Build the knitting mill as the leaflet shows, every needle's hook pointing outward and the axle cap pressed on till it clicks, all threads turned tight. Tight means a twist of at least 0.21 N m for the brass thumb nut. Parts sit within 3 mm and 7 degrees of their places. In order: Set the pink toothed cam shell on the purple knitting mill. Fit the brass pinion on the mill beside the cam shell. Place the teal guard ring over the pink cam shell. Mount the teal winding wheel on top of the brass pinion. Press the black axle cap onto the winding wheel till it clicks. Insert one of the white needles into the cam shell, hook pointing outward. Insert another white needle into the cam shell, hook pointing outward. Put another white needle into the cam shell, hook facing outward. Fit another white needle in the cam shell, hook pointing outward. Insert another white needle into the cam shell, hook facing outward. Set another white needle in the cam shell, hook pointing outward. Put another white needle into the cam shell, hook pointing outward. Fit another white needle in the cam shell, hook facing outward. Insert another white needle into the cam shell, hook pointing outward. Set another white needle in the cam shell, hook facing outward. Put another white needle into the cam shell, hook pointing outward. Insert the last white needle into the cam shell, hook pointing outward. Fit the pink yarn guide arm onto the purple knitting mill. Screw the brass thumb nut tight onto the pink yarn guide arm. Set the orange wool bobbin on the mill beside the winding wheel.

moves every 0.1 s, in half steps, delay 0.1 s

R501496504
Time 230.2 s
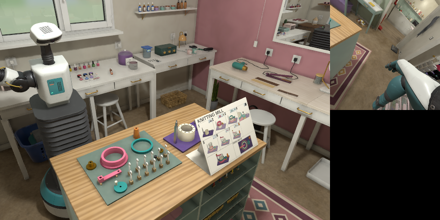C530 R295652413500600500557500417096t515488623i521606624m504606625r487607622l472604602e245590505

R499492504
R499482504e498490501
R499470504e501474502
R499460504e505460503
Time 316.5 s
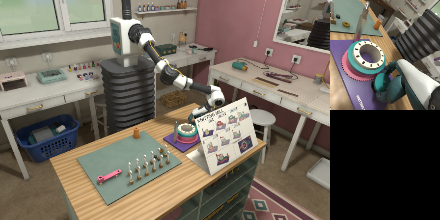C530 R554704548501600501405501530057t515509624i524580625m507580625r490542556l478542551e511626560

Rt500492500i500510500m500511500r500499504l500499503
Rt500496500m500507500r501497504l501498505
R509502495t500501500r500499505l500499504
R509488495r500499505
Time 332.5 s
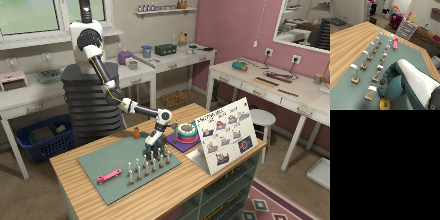C530 R491713485514597479417500444014t515527624i516568625m506543574r490540566l479539560e433652535

Rt500504500i500497500
Rt500504500i500497500
Rt500504500i500497500
Rt500504500i500497500
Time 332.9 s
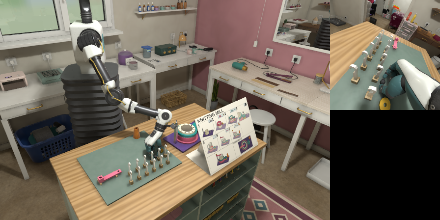C530 R491713485514597479417500444008t515531624i516566625m506543574r490540566l479539560e433652535

Rt500504500i500497500
Rt500504500i500496500
Rt500504500i500496500
Rt500502499i500498499m500500499r500500499l500500499
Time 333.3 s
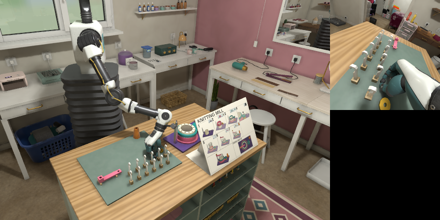C530 R491713485514597479417500444004t516534625i516563626m506543574r490540566l479539560e433652535

Rt500506498i501494498m500500497r500500497l500500498
Rt500508497i501493497l501500497
Ri501492498m500500497r500500497
Ri501493498m500500497r500500497l501500497
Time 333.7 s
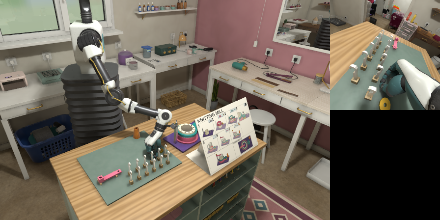C530 R491713485514597479417500444002t515535624i516562625m507544572r490540564l479539557e433652535

Rm500500497r500500497
Rm500500497r500500497l500500498
R504500499m500500497r500500497l500500498
R504480499
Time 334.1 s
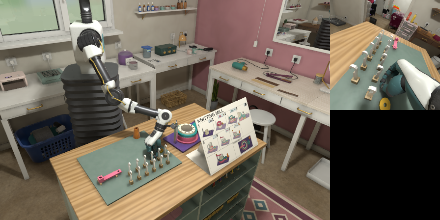C530 R491713485514597479417500444002t515535624i516562625m507544568r491540560l479539555e433652535

R506458504500496500500m500500497r500501498l500501498
R513442527500484500500
R521438552500472500500m500500497r499501498l500501498
R532444571500462500500
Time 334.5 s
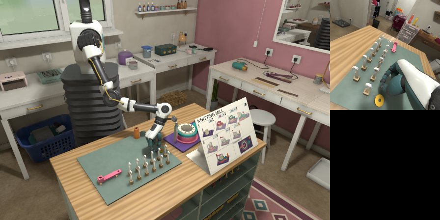C530 R493701491517597481424500435002t515536624i516562625m507544564r490541557l479540552e428654534

R539454580501454502500
R546462586501448502500t501507498m500501499r500502499l500501499
R552466586500446500500
R556472580500446500500
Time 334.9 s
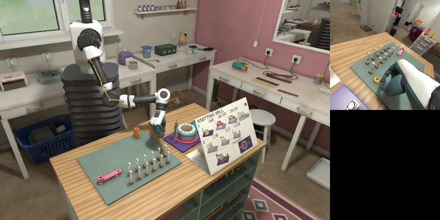C530 R502691510522597488453500412003t515535624i516562625m507545563r490542556l478541551e426659544

R561476577500446500500
R568482572500446500500
R573486568499444498500
R577488561501444497500
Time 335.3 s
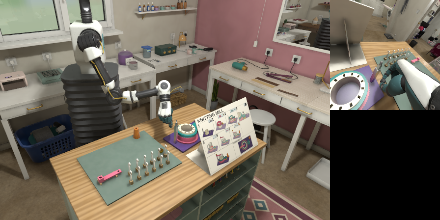C530 R516687526525597497493499400003t515535624i516562625m507545563r490543556l478541551e429660556

R580492558502444499500
R587496553500444500500
R591502552500444500500
R592506543502448499500
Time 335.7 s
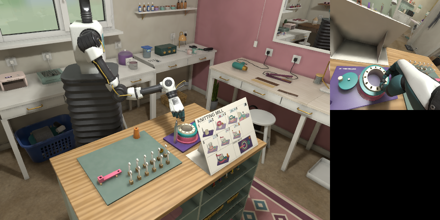C530 R531685538524597506529499404003t515535624i516562625m507545563r490543556l478541551e434658560

R592514537502450499500
R583522529501456497500
R570530521501464497500
R551538513502476499500
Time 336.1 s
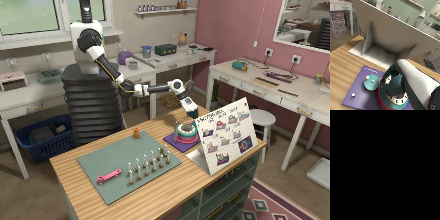C530 R551689546520597515563499422003t515535624i516562625m507545563r490543556l478541551e447650563

R534542506502486499500
R517540501
R506532498500498500500
hold
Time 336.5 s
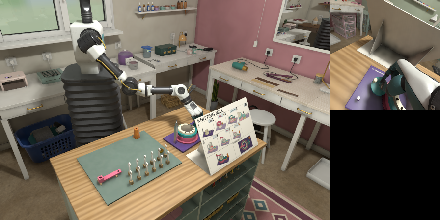C530 R555695547519597517568500426003t515535624i516562625m507545563r490543556l478541551e450648563

hold
R504504499
hold
hold
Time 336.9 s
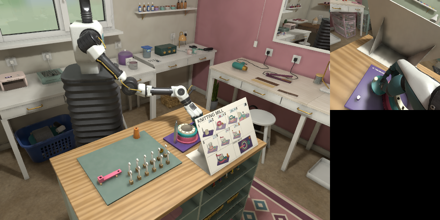C530 R555697547519597516568499427003t515535624i516562625m507545563r490543556l478541551e450648564

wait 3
R502506499
R501508502
hold
hold
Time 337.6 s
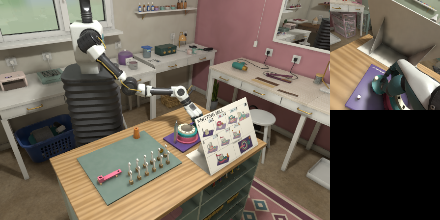C530 R555697548519597516568499427003t515535624i516562625m507545563r490543556l478541551e450648564

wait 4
R504504499498500501500
R504506499
R504508501499500503500
R504508499
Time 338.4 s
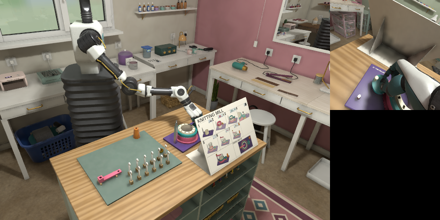C530 R555698548518597515568499427003t515535624i516562625m507545563r490543556l478541551e450647564

R504510499
R503512497
R504510499
R504510499
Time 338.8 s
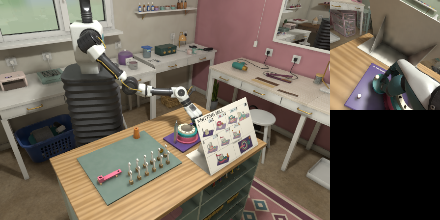C530 R555699548517597515568499427003t515535624i516562625m507545563r490543556l478541551e450647564

R504510499
hold
hold
Rt501506499i500495499
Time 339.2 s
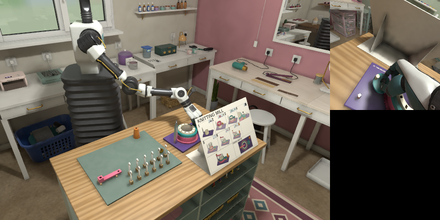C530 R555700548518597515568499427003t515535624i516562625m507545563r490543556l478541551e451647565

Rt500502500i500498500
Rt500499500i500501500
Rt500497500i501502500
Ri500502500
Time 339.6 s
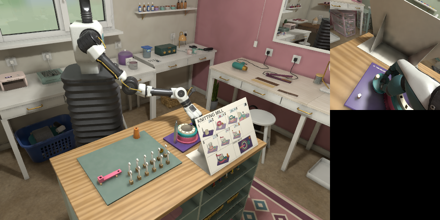C530 R555700548518597515568499427004t515535624i515563625m507545563r490543556l478541551e451647564

hold
R504502499498500501500t500499500i500499500
R504498499495500504500i500498500
R506494500492500509500
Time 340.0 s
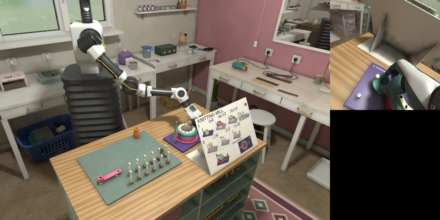C530 R554700548517598514568499427007t515533624i516564625m507545563r490543556l478541551e451647565

R507490502488500515500t500497500i499500500m500499504r500500503l500500502
R507492502487500517500i500501500m500499505l500499503
R507492502486500515500i500501500r500499504l500499503
R506492500488500515500t500498500m500500504r500500504l501497503
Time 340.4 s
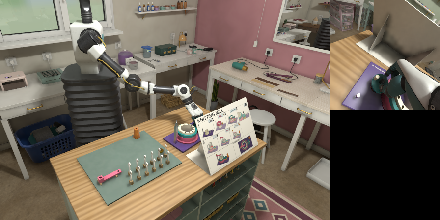C530 R555698548508599507568499427008t515531624i515564625m507544566r490542558l478541552e455643567

R506492498493500511500m499501504r500498506l501498503
R506490498496500506500m499501504l501499503
R504496499497500503500m500500502
Rm500500502r500500502l500500502
